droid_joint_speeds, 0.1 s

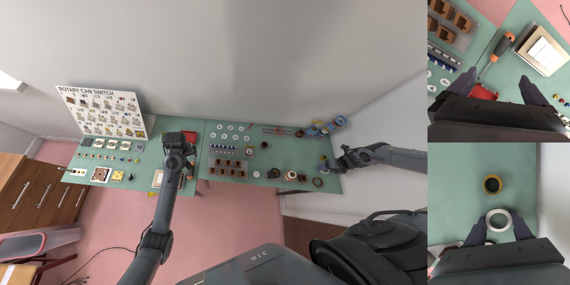R joints -1 93 -64 83 -25 10 -65, 168 -678 13, 0 0 -100, -48 -88 0, 54. L joints 15 -4 -29 96 11 -111 19, 461 46 126, 0 0 -100, 0 100 0, 94. Torso joints 592. Base. Camera 215 -19 821, 37 -13 -92, -33 -94 0

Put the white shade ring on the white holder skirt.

[-0.01, 0.29, 0.03, 0.39, -0.04, -0.06, -0.23, 0.53, 0.00, 0.00, 0.00, 0.00, 0.00, 0.00, 0.00, 0.00, -0.001, 0.000, 0.000, 0.00]
